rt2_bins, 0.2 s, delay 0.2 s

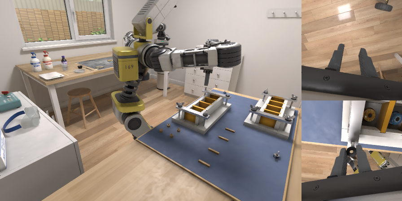R 353 -216 129, 0 0 -100, -69 -72 0, 20. L 329 350 200, 0 0 -100, -100 2 0, 32. Base. Camera -309 -953 452, 35 83 -42, 92 -39 1

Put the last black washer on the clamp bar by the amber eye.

0 128 128 128 128 128 128 255 128 128 128 128 128 128 180 128 128 128
